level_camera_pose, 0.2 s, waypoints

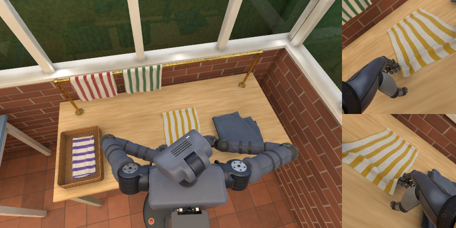R 271 1238 455, -11 98 -15, -27 12 96, 57, tips 15 11 124, 22 83 126, 4 83 125, -13 83 121, -28 85 109. L 13 1237 395, 17 98 -9, 18 -12 -98, 56, tips 15 -11 124, 21 -82 126, 4 -82 125, -12 -83 122, -27 -85 109. Base. Camera 1273, 3 87 50, 100 -3 0
R568810364489598485473512596057t500500500i500500500m500500500r500500500l500500500 L503809349517598491518488402056t500500500i500500500m500500500r500500500l500500500 B500500500

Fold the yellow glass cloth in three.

R569802367492598481465515593057r500500501 L501801351516598486509484402055i499500499
